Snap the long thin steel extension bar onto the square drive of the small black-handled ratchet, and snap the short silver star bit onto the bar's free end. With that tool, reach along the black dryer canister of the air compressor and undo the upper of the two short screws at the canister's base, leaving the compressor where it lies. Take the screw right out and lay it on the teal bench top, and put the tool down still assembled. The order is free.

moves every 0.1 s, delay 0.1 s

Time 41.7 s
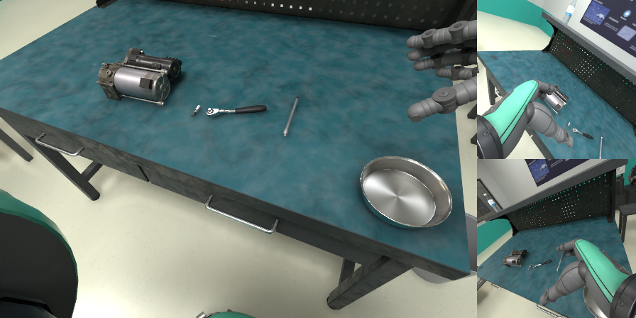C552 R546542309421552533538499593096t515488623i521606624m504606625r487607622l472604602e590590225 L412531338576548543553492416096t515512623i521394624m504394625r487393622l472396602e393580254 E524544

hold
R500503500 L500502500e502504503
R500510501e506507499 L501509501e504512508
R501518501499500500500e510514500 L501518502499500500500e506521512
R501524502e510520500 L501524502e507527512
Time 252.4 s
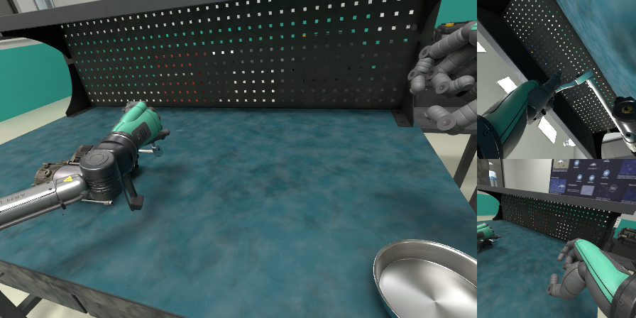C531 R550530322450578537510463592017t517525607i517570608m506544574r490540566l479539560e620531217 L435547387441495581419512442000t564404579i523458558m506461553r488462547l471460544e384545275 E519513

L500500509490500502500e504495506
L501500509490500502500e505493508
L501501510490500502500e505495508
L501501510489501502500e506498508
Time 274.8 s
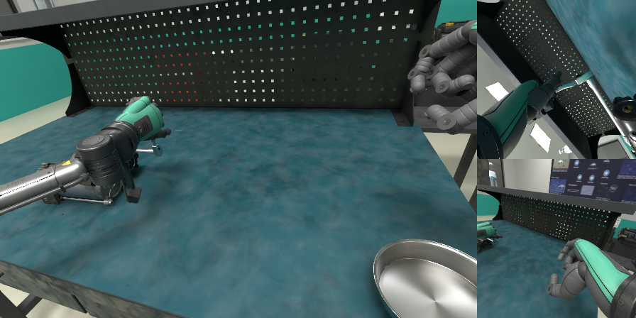C531 R550530322450578537510463592017t517525607i517570608m506544574r490540566l479539560e620530217 L435547390441502581419502441000t564404579i523458558m506461553r488462547l471460544e385544277 E519513

L500500510489500502500
L500501510489500502500
L500501510489500502500
L499501509489500501500
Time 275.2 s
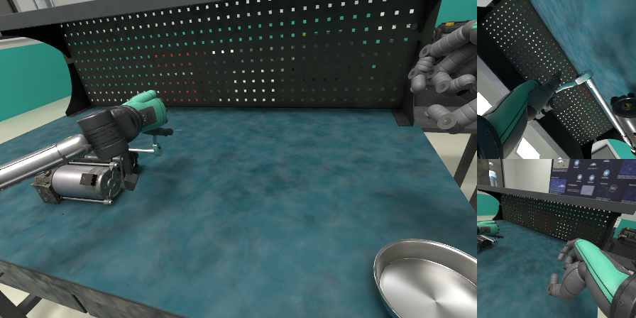C531 R550530321450578537510463592017t517525607i517570608m506544574r490540566l479539560e620530217 L436548393440512579420491441000t564404579i523458558m506461553r488462547l471460544e387542280 E519513

L500501509490501501500
L500501510490500502500
L500501511488500502500
L501505515481500504500
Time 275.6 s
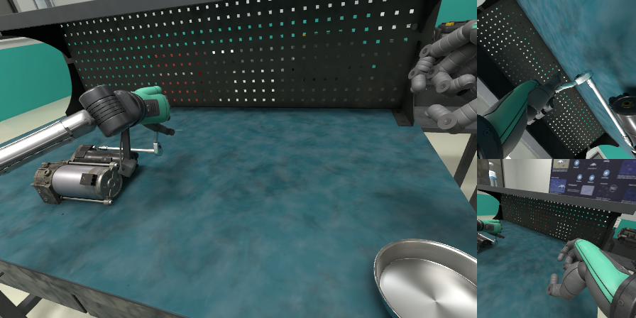C531 R550530321450578537510463592017t517525607i517570608m506544574r490540566l479539560e620530217 L437549396440522577420478443000t564404579i523458558m506461553r488462547l471460544e392541285 E519513

L502506516479500505500
L499501504496500500500
L495494488517500495500
L491492477529500492500
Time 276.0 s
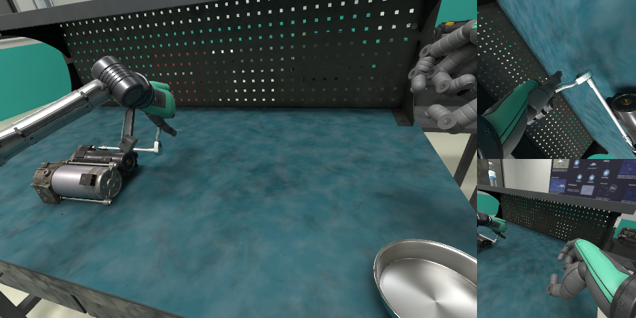C531 R550530321450578537510463592017t517525607i517570608m506544574r490540566l479539560e620530216 L438551400438534571422464449000t564404579i523458558m506461553r488462547l471460544e398539291 E519513

L490495475532501491500
L490499475533501492500
L491502477532501492500
L491504479530501492500
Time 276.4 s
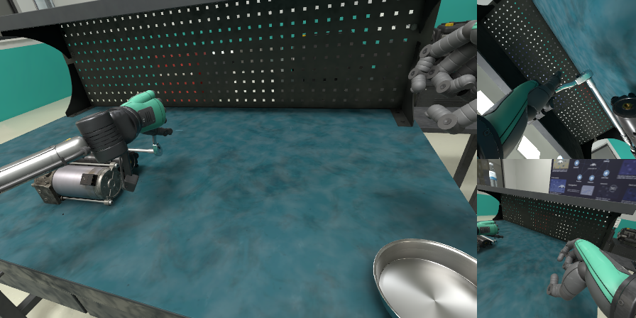C531 R550530321450578537510463592017t517525607i517570608m506544574r490540566l479539560e620530217 L435547391441506580420499441000t564404579i523458558m506461553r488462547l471460544e385544278 E519513

L494503489
L498500507494500501500
L501497517482500504500
L501498515483501504500e505493508
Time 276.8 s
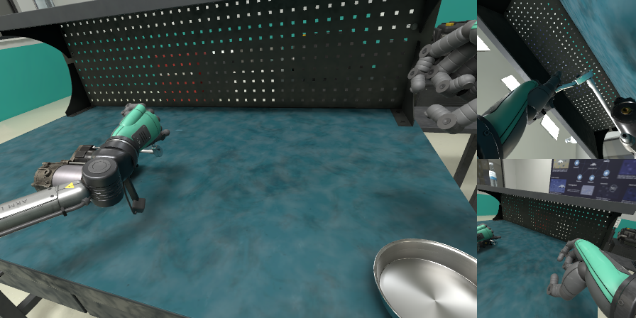C531 R550530321450578537510463592017t517525607i517570608m506544574r490540566l479539560e620530217 L435547387441495581420512442000t564404579i523458558m506461553r488462547l471460544e384545275 E519513

L500500511487501502500e505492508
L499500510489500502500e505497507
L500501510489500502500e506499508
L500501510489500502500
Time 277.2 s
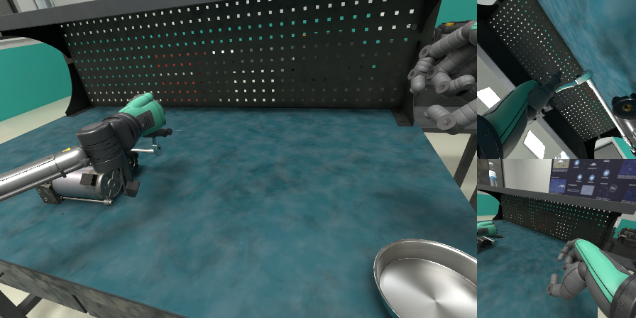C531 R550530322450578537510463592017t517525607i517570608m506544574r490540566l479539560e620530217 L436548391441508580419496441000t564404579i523458558m506461553r488462547l471460544e387543279 E519513

L499501510489500502500
L500501510489500501500
L500501509489501501500
L500501509489501502500
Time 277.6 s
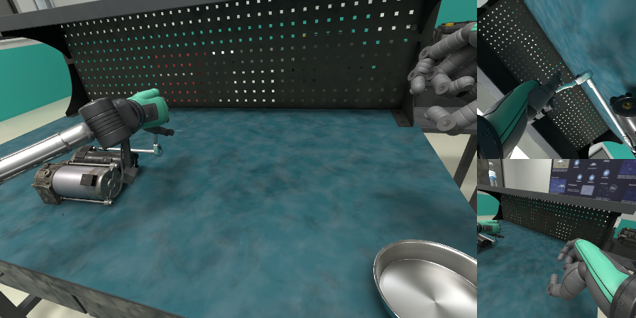C531 R550530322450578537510463592017t517525607i517570608m506544574r490540566l479539560e620530217 L437548395440517578420485442000t564404579i523458558m506461553r488462547l471460544e389542283 E519513

L500502510488500502500
L501505515482499504500
L502506516479500505500
L499501504495501500500
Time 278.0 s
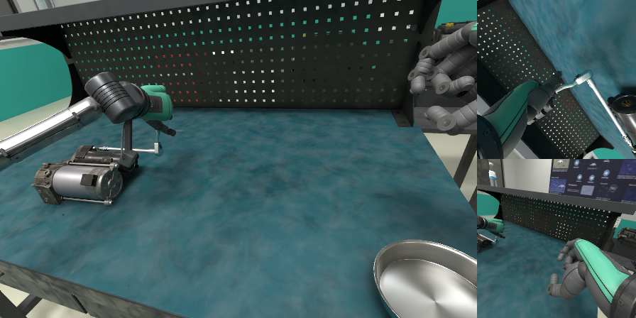C531 R550530322450578537510463592017t517525607i517570608m506544574r490540566l479539560e620530217 L438550399438529573422469446000t564404579i523458558m506461553r488462547l471460544e396541289 E519513

L495494488516501495500
L491492477528500492500
L490495475532500491500
L490499475533501492500
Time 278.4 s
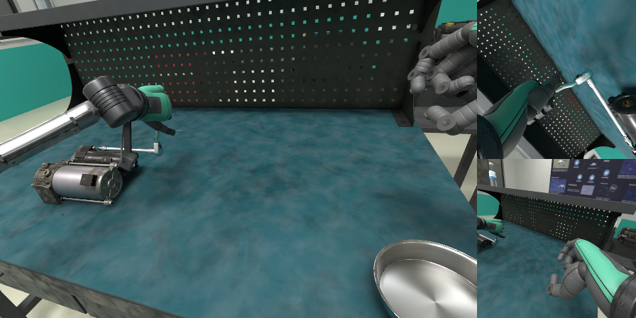C531 R550530322450578537510463592017t517525607i517570608m506544574r490540566l479539560e620530217 L437549396439521577421480443000t564404579i523458558m506461553r488462547l471460544e391542285 E519513

L491502477532501492500
L491504479530501492500
L494503489
L498500507494501501500
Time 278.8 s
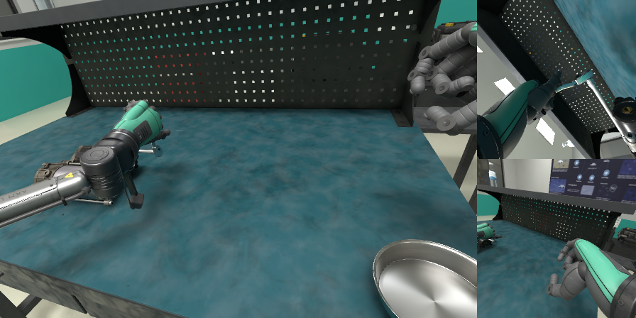C531 R550530322450578537510463592017t517525607i517570608m506544574r490540566l479539560e620530217 L434547386441491580420517443000t564404579i523458558m506461553r488462547l471460544e383546274 E519513

L501497517482500504500e505491509
L501498515483500504500e505492509
L500500511487501502500
L499501509488501502500
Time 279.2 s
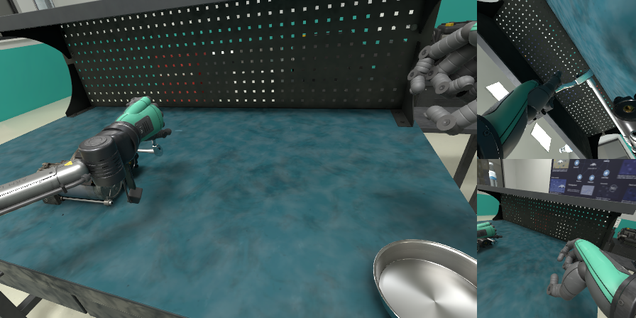C531 R550530322450578537510463592017t517525607i517570608m506544574r490540566l479539560e620530217 L435547389441500581419504441000t564404579i523458558m506461553r488462547l471460544e384543276 E519513

L499500510489500502500
L499501510489500502500
L500502510489501502500
L500501510489500502500
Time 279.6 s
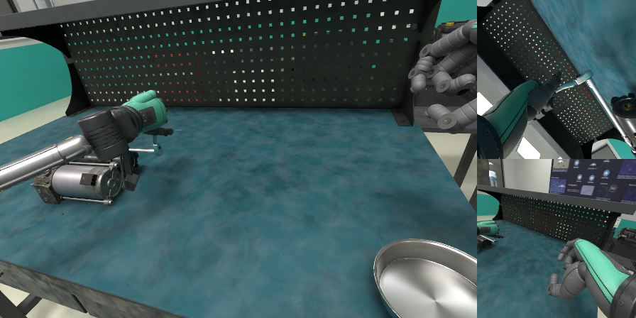C531 R550530321450578537510463592017t517525607i517570608m506544574r490540566l479539560e620530217 L436548393440513579420489441000t564404579i523458558m506461553r488462547l471460544e388542281 E519513

L499501509489500501500
L500501509488500501500
L500501510487500502500
L501505515482500504500
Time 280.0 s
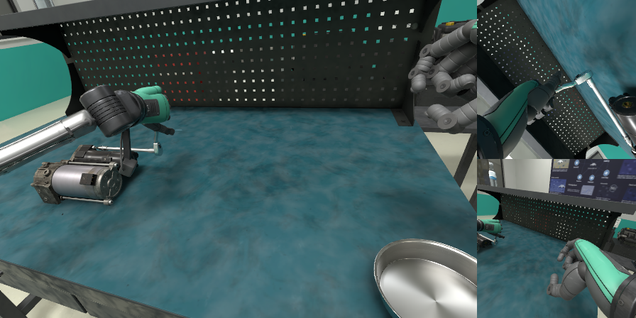C531 R550530321450578537510463592017t517525607i517570608m506544574r490540566l479539560e620530217 L437548396439522576421478443000t564404579i523458558m506461553r488462547l471460544e392541285 E519513

L503507518477500505500
L502505512483501503500
hold
hold
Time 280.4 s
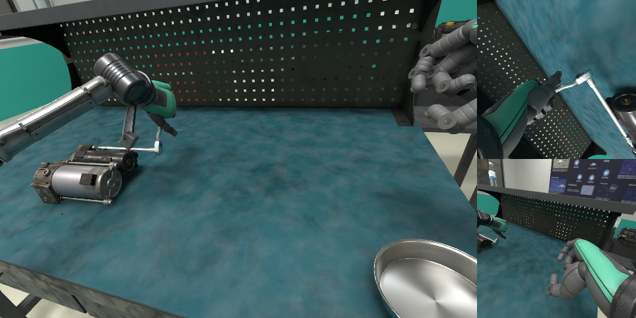C531 R550530321450578537510463592017t517525607i517570608m506544574r490540566l479539560e620530216 L438552402437538568423459452000t564404579i523458558m506460553r488462547l471460544e402538293 E519513

Lm499498500r500498501l500499502
L499499499502500499500
L496496492511500497500m499496500r500498499l500499499
L494492484522500494500
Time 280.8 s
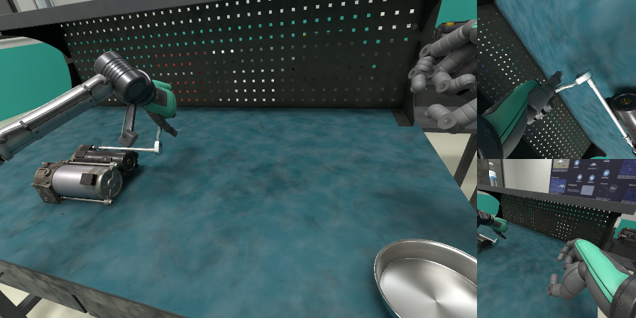C531 R550530321450578537510463592017t517525607i517570608m506544574r490540566l479539560e620530216 L438551402437537568423460451000t564404579i523458558m505461553r488462548l471460545e401539293 E519513

L491492477529501492500m500496500
L491495474532501492500
L491498474533501492500
L491501477532501492500
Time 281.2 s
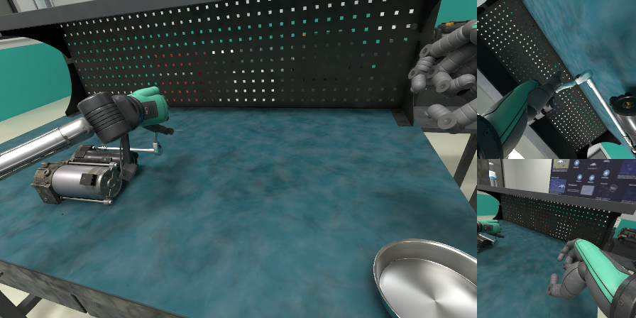C531 R550530321450578537510463592017t517525607i517570608m506544574r490540566l479539560e620530217 L436547393440514579420489441000t564404579i523458558m506461553r488462547l471460544e388543281 E519513

L491504478530501492500
hold
L499500507494501502500
L501497517481500505500
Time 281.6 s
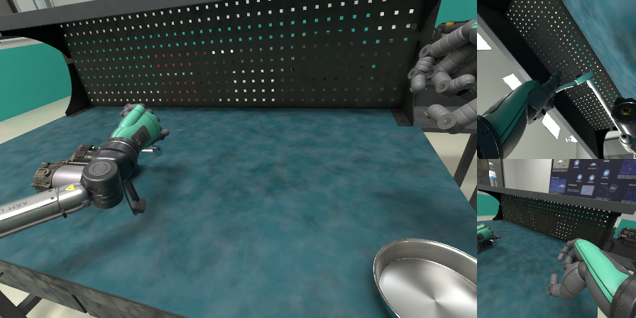C531 R550530321450578537510463592017t517525607i517570608m506544574r490540566l479539560e620530217 L434547385441489580420518443000t564404579i523458558m506461553r488462547l471460544e383545274 E519513

L501499515483501503500
L500500510487501502500e505494507
L499501509489500502500e505494507
L500501509489500502500
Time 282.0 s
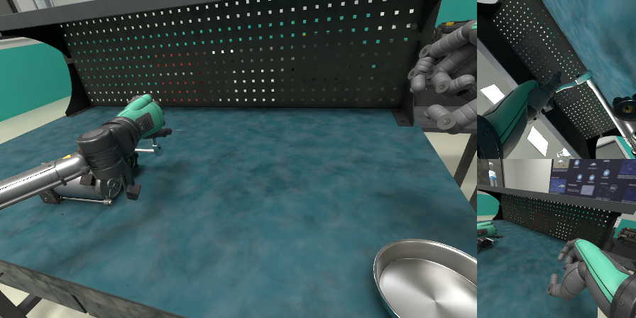C531 R550530322450578537510463592017t517525607i517570608m506544574r490540566l479539560e620530217 L436547390441504581419501441000t564404579i523458558m506461553r488462547l471460544e385544277 E519513

L500502510488501502500
L500501510488501502500
L500501509489500502500
L500501509489500502500
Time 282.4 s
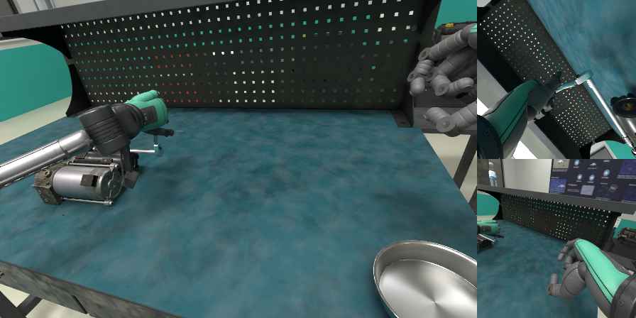C531 R550530322450578537510463592017t517525607i517570608m506544574r490540566l479539560e620530217 L437548394440514579420488442000t564404579i523458558m506460553r488462547l471460544e388543281 E519513

L500501509488501502500
L501502510487501502500
L502505514482500504500
L502506516479500505500
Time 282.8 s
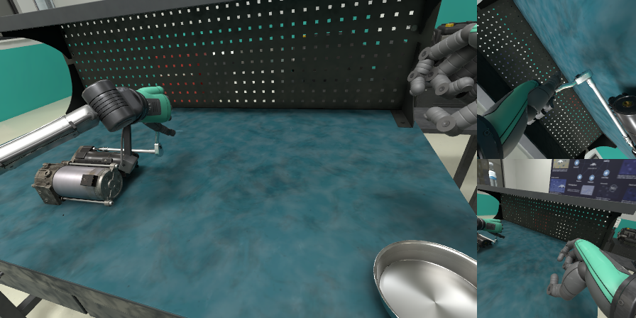C531 R550530322450578537510463592017t517525607i517570608m506544574r490540566l479539560e620530217 L437549398439525575421475445000t564404579i523458558m506460553r488462547l471460544e393542287 E519513

L499501503495501501500
L495494487516501496500
L492492477528500493500
L490495474532501491500
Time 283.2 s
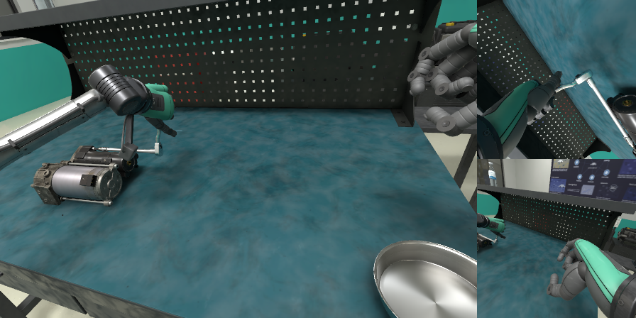C531 R550530322450578536510463593017t517525607i517570608m506544574r490540566l479539560e620530216 L437550399439528574421471446000t564404579i523458558m506460553r488462547l471460544e395541288 E519513

L491499475533501492500
L491502476531501493500
L491504478530501493500
L494503489517501496500
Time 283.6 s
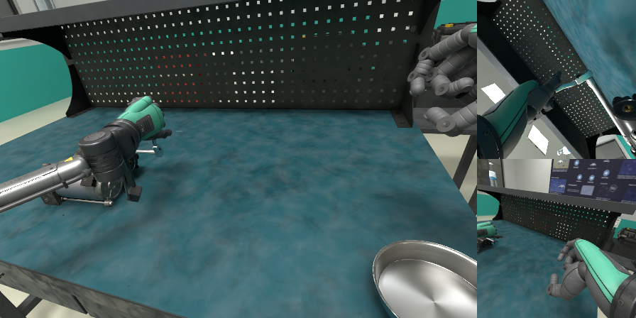C531 R550530322450578537510463592017t517525607i517570608m506544574r490540566l479539560e620530217 L435547388441498581420508441000t564404579i523458558m506460553r488462547l471460544e384545276 E519513

L499500507494501502500
L502498520476500506500e507492512
L503500525469500507500e513489520
L504502527468500507500e520492526
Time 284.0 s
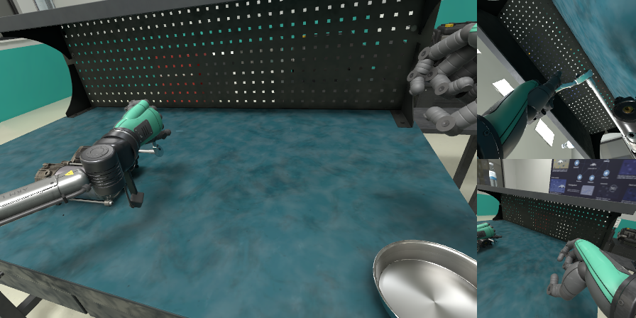C531 R550530322450578537510463592017t517525607i517570608m506544574r490540566l479539560e620530217 L435547389441499581420507441000t564404579i523458558m506460553r488462547l471460544e384545276 E519513

L504504527467500508500e528491532
L504507524468501507500
L504508518473501506500
L500501503494501501500
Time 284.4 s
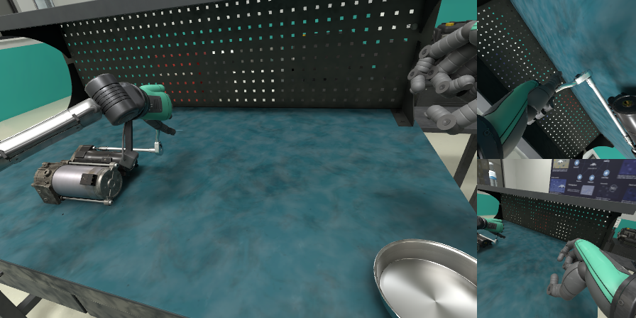C531 R550530321450578537510463592017t517525607i517570608m506544574r490540566l479539560e620530217 L437550399438529573422470445000t564404579i523458558m506460553r488462547l471460544e396540289 E519513

L495494487516501496500
L492492477528501493500
L491495475532501492500
L491499475533501492500
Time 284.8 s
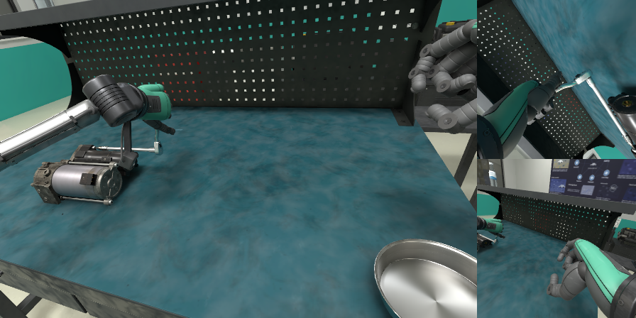C531 R550530321450578537510463592017t517525607i517570608m506544574r490540566l479539560e620530217 L436548395439518578420485441000t564404579i523458558m506460553r488462547l471460544e388543281 E519513

L491502476532501493500
L491505478530501493500
L495504488
L499500507494501502500
